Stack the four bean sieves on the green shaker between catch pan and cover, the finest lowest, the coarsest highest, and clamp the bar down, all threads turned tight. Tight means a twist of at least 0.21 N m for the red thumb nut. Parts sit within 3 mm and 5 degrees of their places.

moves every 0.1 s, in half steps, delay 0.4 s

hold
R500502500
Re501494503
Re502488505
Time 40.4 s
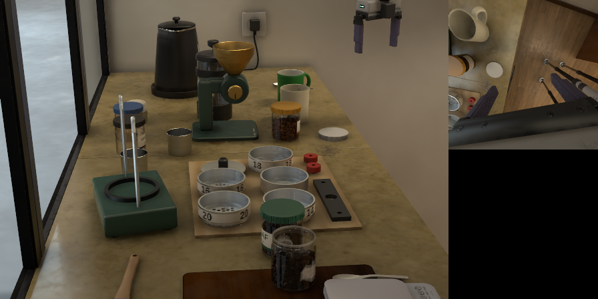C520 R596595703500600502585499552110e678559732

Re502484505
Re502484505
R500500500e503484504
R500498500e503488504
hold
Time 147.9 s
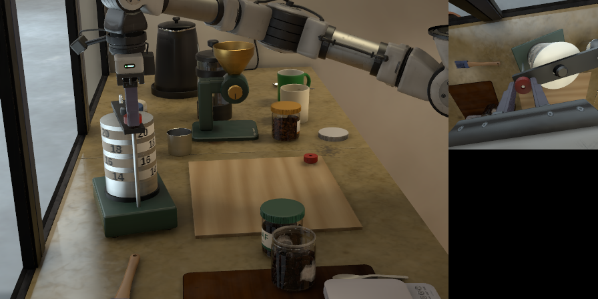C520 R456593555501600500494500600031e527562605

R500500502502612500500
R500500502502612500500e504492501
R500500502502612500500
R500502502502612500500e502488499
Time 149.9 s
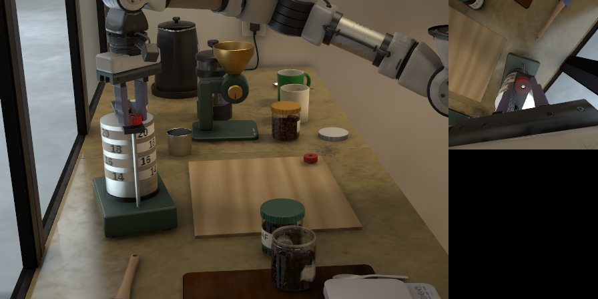C520 R456593555499600499418499443031e531552605

R500500502502604499510
R500500502502568499500
hold
hold
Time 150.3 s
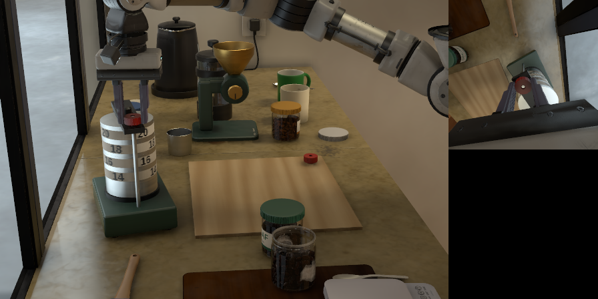C520 R456593555499600499402499520031e532549604

hold
hold
hold
R500500500500500500500
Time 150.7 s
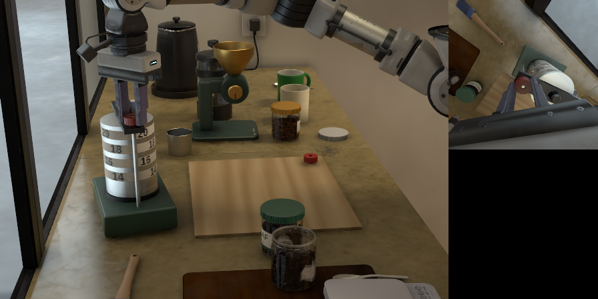C520 R456593555500600500418500557031e532548603

hold
hold
hold
R500500498500454500500e500502502
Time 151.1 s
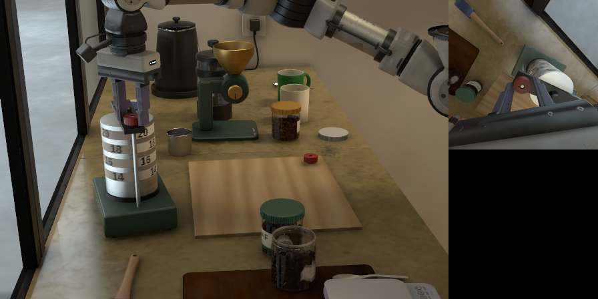C520 R456593556500600500418500557041e532548603

R500500498500408500500
R500500500500388500500e493514504
R500502500499388498500
R500502500499388498500e495512503
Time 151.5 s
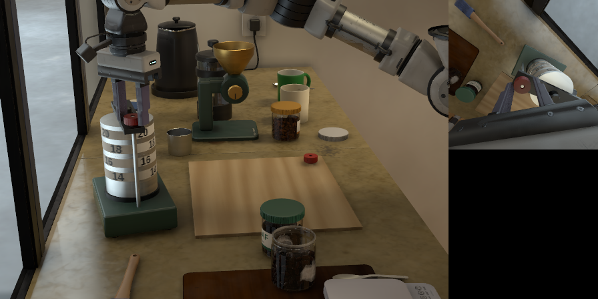C520 R456593556500600500412500547041e532548603

R500498500500396500500
R500484500500432500500
R503468503
R510448510500494500500
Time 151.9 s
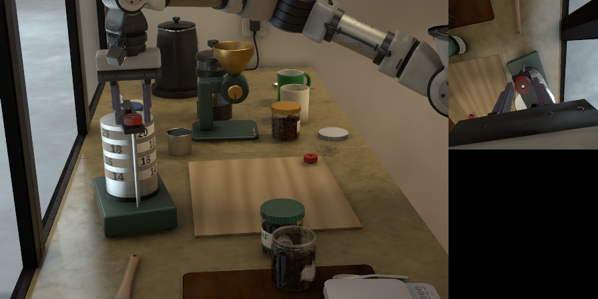C520 R456593555500600500405500468041e531551604

R524438522500496500508
R546450539500484500500e534466547
R563474556500472500500e548470577
R570494563500466498500
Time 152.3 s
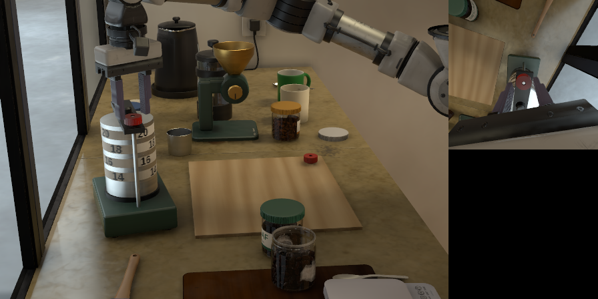C520 R457587556500600500420500441041e531550604

R568506561500464498500
R565516556499462498500
R564524554499460498500
R564530554499460498500e551516573
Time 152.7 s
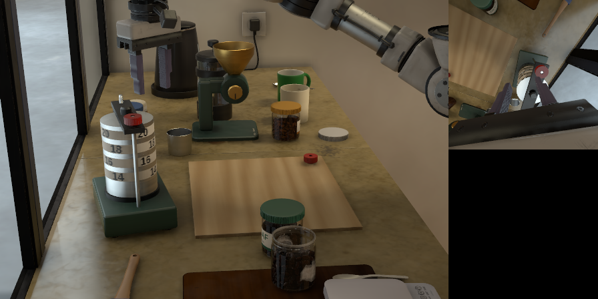C520 R469580567499600500431500428049e540544618

R562534553500462500500
R560536553500462498500
R558538552499462498500
R558542550499462498500
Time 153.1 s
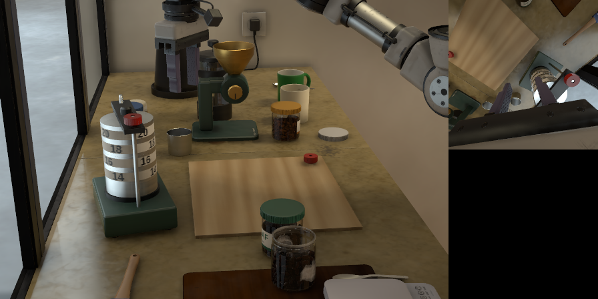C520 R482585578499600500454500411049e551546634

R559544548500462500500e555534554
R557544548500462500500e556534550
R555544548500462498500e557538548
R555546548500462498500e559544546
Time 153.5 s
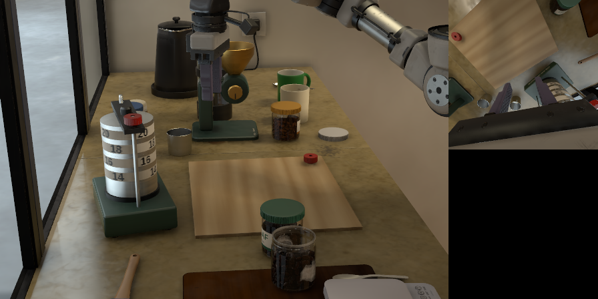C520 R494593589500600500480500402049e562553648

R556548550500462498500e560544541
R557546548500462500500
R555544548500462500500
R555544548500462498500
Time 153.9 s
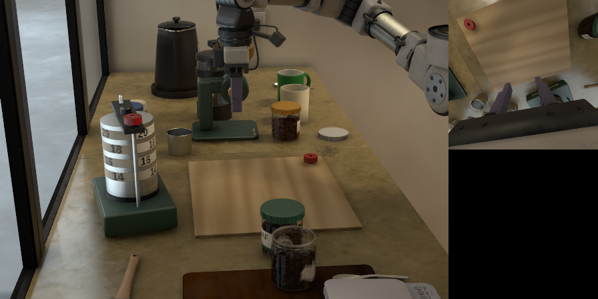C520 R505601598499600500505500400049e571559656

R554544549500462498500e570540524
R557544548500462500500e586516520
R557544548498462500500e589508514
R556544550500462500500e588524512
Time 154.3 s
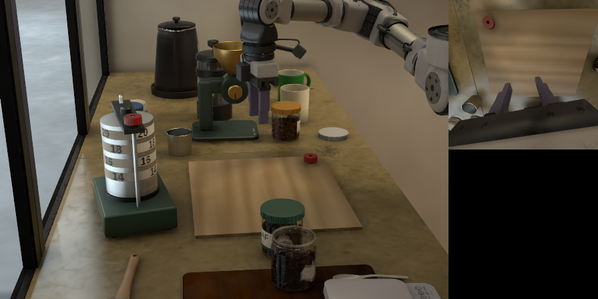C520 R518612610499600500536500407049e588571665

R556546550500462500500e581538506
R557544548500462500500
R555544548500462498500
R553546545500466498500
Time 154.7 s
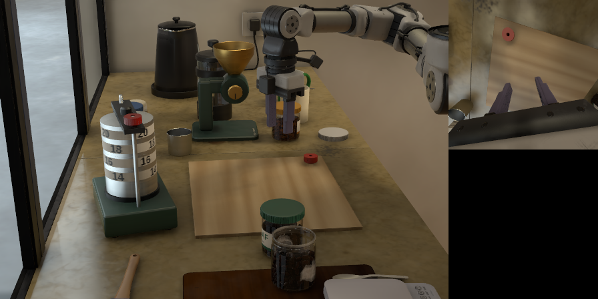C520 R530622620499600500560500420049e606576668

R548546542500474500500
R536540531500484500500
R524532520500492500500
R510518510
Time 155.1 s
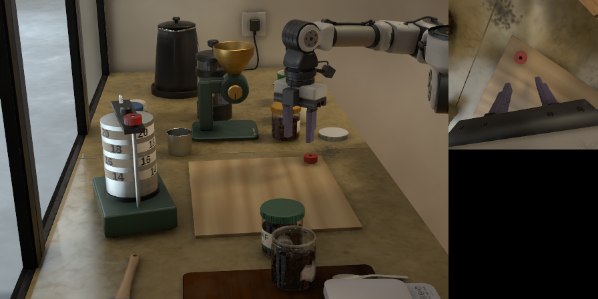C520 R540630629500600500578500437049e619583669

hold
R500500500
hold
R500502500
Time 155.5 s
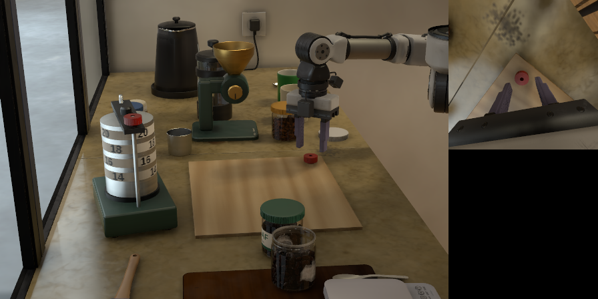C520 R547638635500600499584500445049e632590666

R498508501
R498516501502500499500
R498522501e498502501
R498524500e498506500
R500522500e504510499
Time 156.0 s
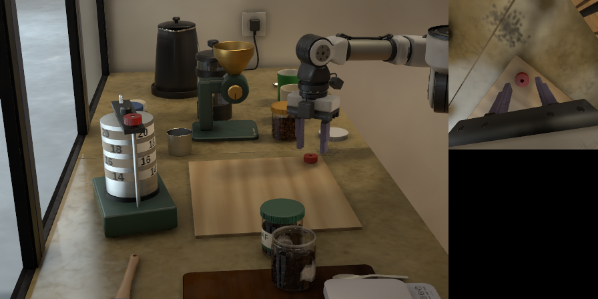C520 R547639635500600500584500445049e632591666

R500518500e502506500
R500510500
R500504500
hold
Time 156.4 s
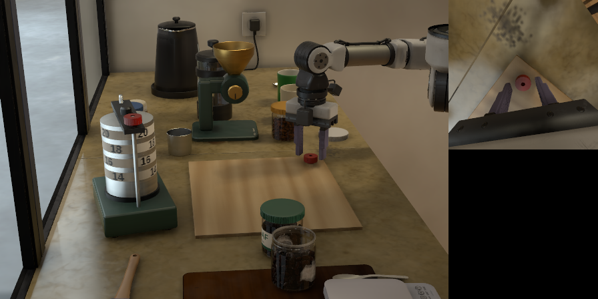C520 R546644635500600500584500445049e631592666

R500500500500500500460
R500500500500500500460
R500500500500500500460
R500500500500500500460
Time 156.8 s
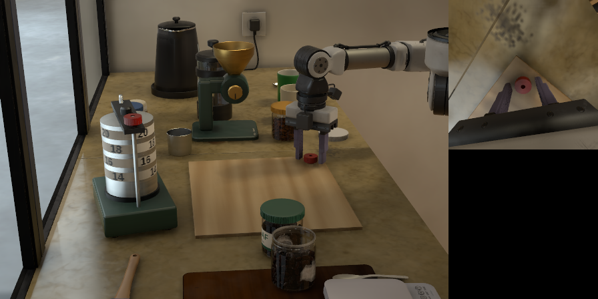C520 R547645636500600501584500445049e631592666

hold
R500500500
hold
hold
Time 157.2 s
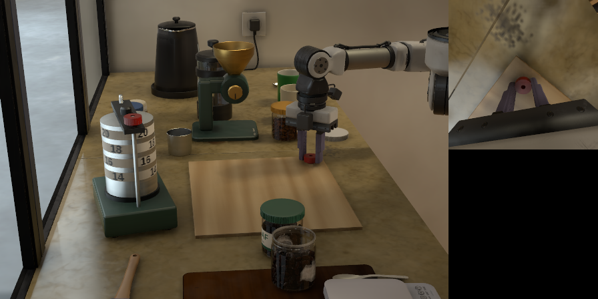C520 R546645636500600501584500445031e631592666

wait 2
R500484500
R498468500
R489446495500498500500
R478434491500494500500
R461432483500482500500
R448438476498470500500e428460508
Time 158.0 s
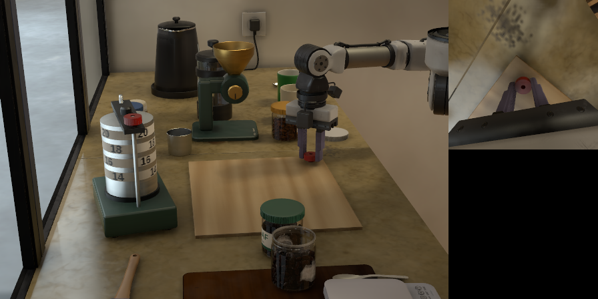C520 R546643636500600501584500445031e631592666

R443446472498464500500
R444452475500462500500e432452501
R446454475500462500500e439442496
R444454475500464502500e438448492
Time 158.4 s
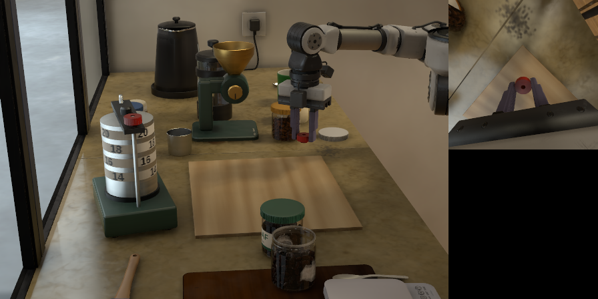C520 R539628632500600500590500456031e621584668

R443456472500464502500
R443458472500462500500
R444458475500462500500e434470485
R444458475500464500500e445448479
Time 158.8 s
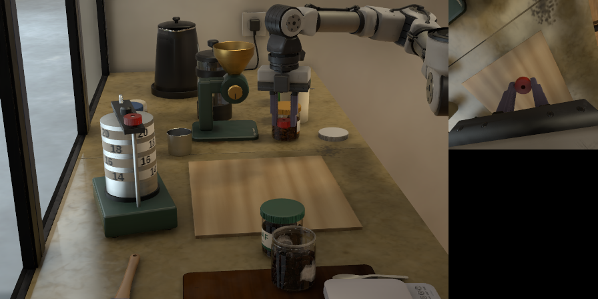C520 R527618626500600500598500482031e606573668

R444456475500464502500e446454477
R444456475500462502500e443474479
R444456475500462500500e439484478
R444456475500464500500e438484473
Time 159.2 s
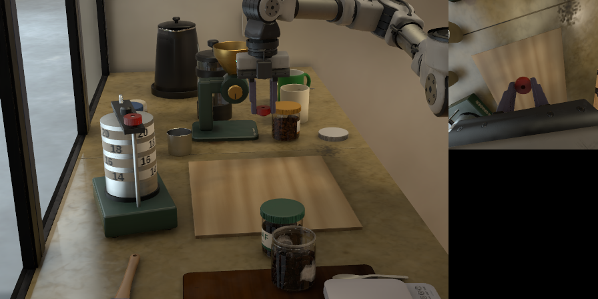C520 R517610621501600500600499506031e595569666

R445456473500464500500e441486472
R447456473500462500500e441486470
R444456475500462500500e440484466
R444458475500464502500
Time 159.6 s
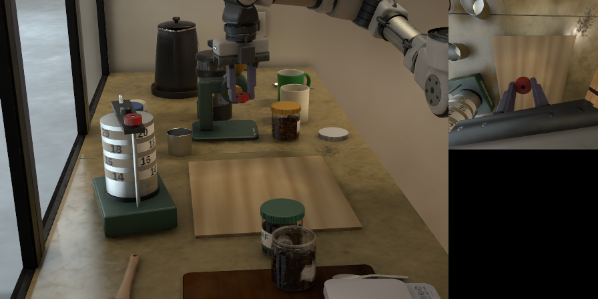C520 R504599615501600500593499536031e580561660

R445458473500464502500
R443458472500462500500
R441462472500462500500
R439466472502464500500e448484449
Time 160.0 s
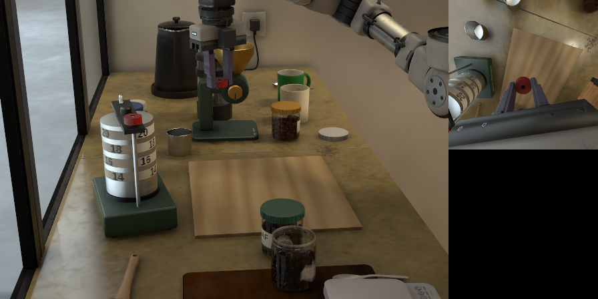C520 R492590610501600500580500560031e567558653

R439470472501464502500e447482445
R437472469500464502500e448486441
R433480468500462500500e443492434
R433488468500462500500e444492430
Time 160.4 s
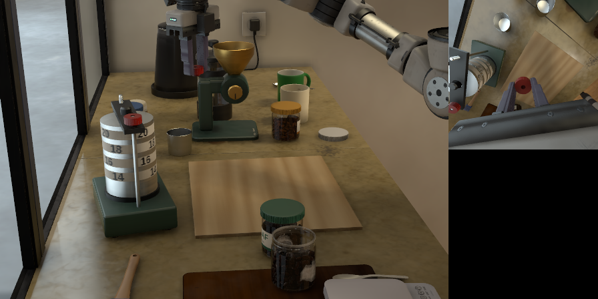C520 R480582604501600500561500580031e554556643

R431494468501464502500
R433502468501464502500
R435516469500468500500
R439528472500474500500
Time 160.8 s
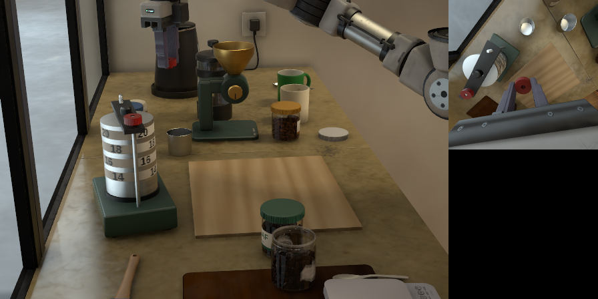C520 R466577597501600500536500593031e543553629

R457534482501484502500
R478532491501492502500
R492520498
hold
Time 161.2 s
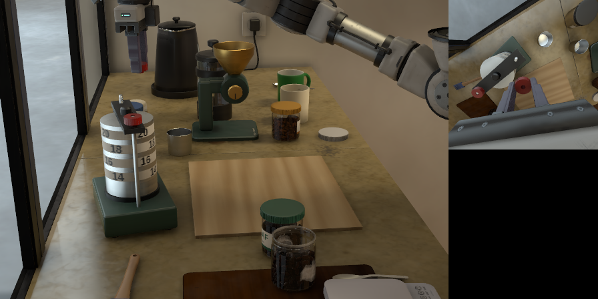C520 R454579591502600500516500599031e535554617

hold
hold
R488506507
R476510513
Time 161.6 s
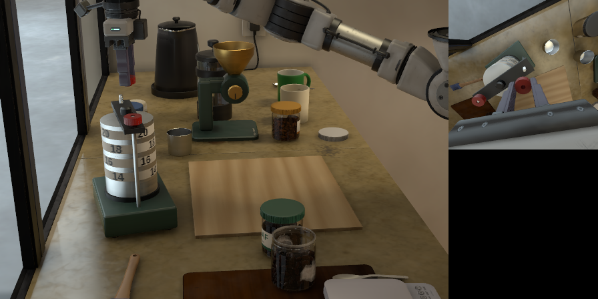C520 R450584589500600500510500599031e531558611

R477516511500500502500
R486518507
R495518505
R498516501
R498518500
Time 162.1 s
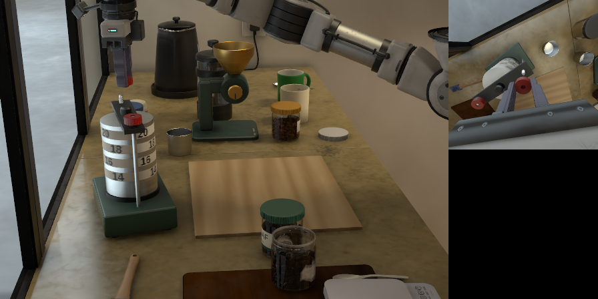C520 R447585591501600500511500599031e529559608

R500518500
R502518500e503502513
R500516500
R500510500
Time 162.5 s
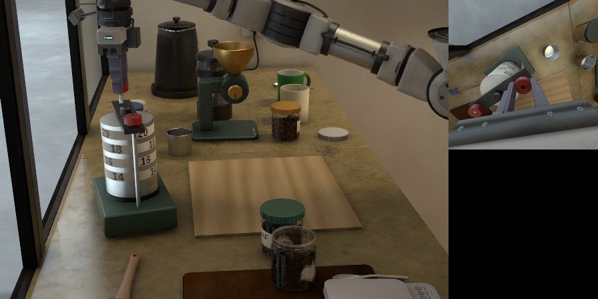C520 R445589592500600500511500599031e529561609

hold
hold
R500504500500544500500
R500504500500590500500
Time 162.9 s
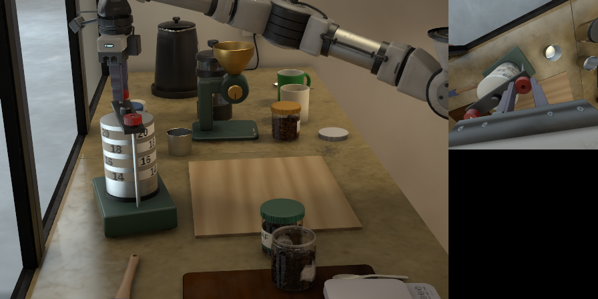C520 R445592592500600500511500599031e530561611

R500504500500610500500e500498500
R500504500500610500500
R500504500502610500500
R500504500502612500500e502498500
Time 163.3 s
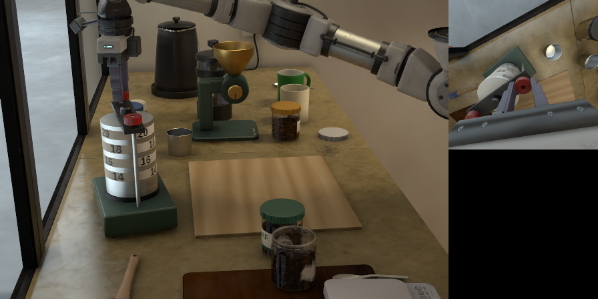C520 R445592592499600500531500595031e529562611

R500504500502612500500
R500504500502610500500
R500504500502610500500e502496500
R500504500502612500500
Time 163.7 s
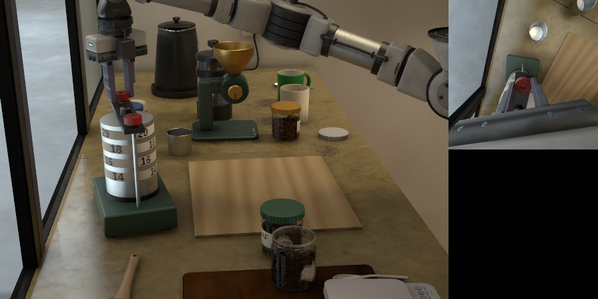C520 R445592592500600500589500545031e530561611

R500504500502612500500
R500504500502610500500
R500504500502610500500e502494500
R500504500502612500500
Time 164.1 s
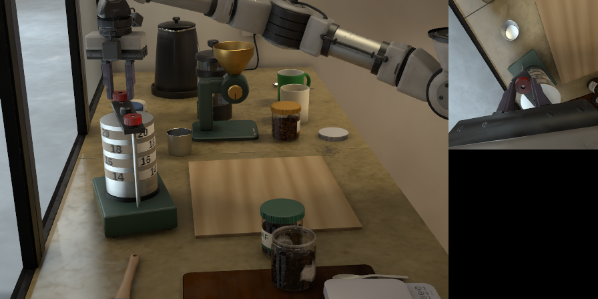C520 R445592592500600500594500467031e530560610

R502504500504612501500
R502504500504610501500
R502502500502610500500e501494502
R500502500502612500500
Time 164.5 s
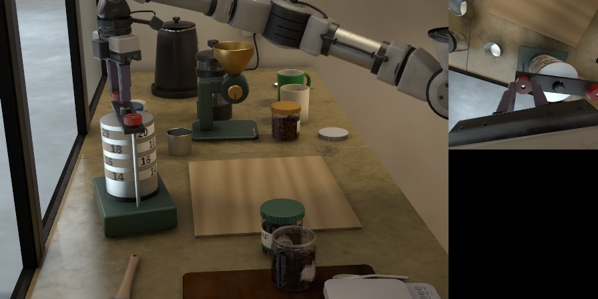C520 R445592592500600499542499409031e530560610

R500502500502612500500
R500502500502610500500e500494498
R502502500502610500500
R502504500502610500500
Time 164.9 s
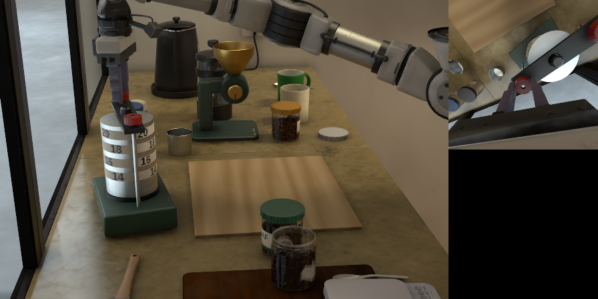C520 R445593592500600499465499406031e530559611

R500502500502610499500e501496494
R500502500500610498500
R500502500500610500500
R500502500502610500500e502494500
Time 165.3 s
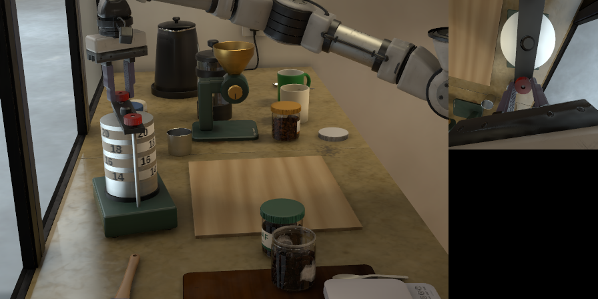C520 R445593592500600499412499452031e530559611

R500502500502610500500
R500504500502602500510
R500502500502566500500
hold
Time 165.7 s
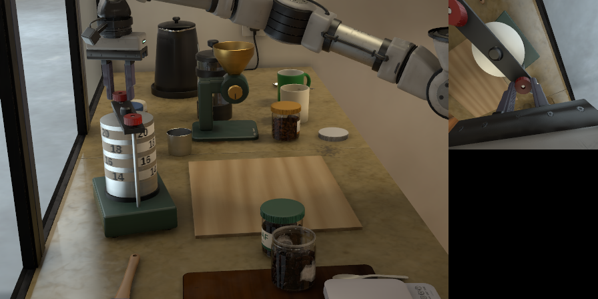C520 R445593592500600499408500538031e531558611

R500502500
R500500500500500500500
hold
hold
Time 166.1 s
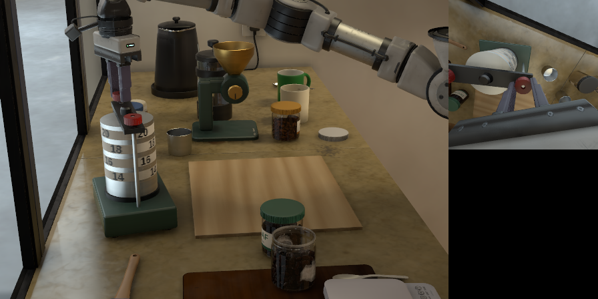C520 R445593592500600499445501583041e531558611

R500500500500454500500e502494499
R500500500500408500500
R500498500500388500500
R500500500498388500500
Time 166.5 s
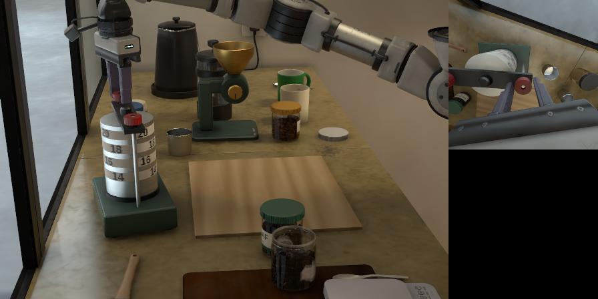C520 R445593592500600500445500584041e531558611

R500500500499388498500e499504498
R500500502500388498500
R500500500500386500500
R500502498498386500500e501502502
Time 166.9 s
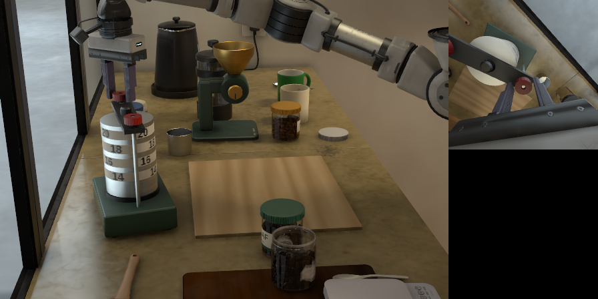C520 R445593592500600500406500535041e531558611

R500502500499388498500
R500498500500388500500
R500500500500386500500
R500500500500386500500e500498502
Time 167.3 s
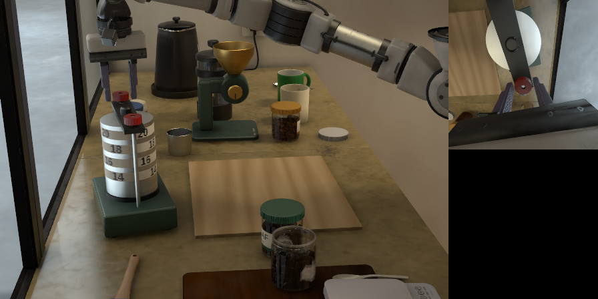C520 R445593592500600500410500456041e530559611

R500500500499388498500
R500500500500388498500
R500502500500388498500
R500500500498386500500e501500502
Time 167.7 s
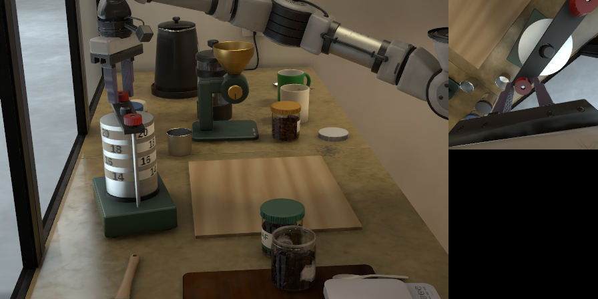C520 R445593592500600500472500404041e530560611

R500500500498386500500
R500500500500388500500
R500500500500388498500e500500498
R500500500500388498500
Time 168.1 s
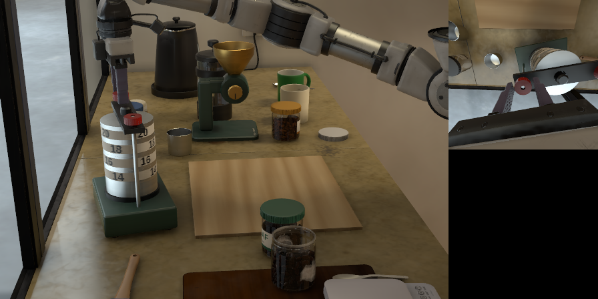C520 R445593592500600500550500414041e530561611

R500498500498386500500
R500500500498386500500
R500502500500388500500e498498501
R500502500500388500500
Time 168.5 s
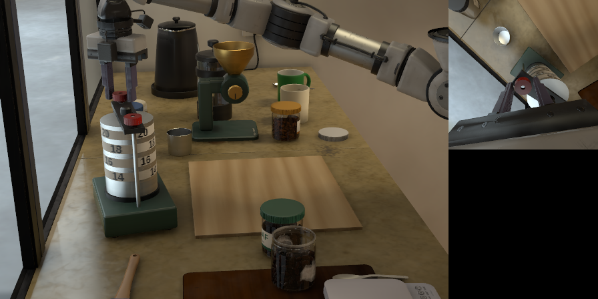C520 R445593592500600500598500478041e530561611

R500498500500388500500
R500500500499386498500
R498500500499386498500e501498496
R500500500500394500500
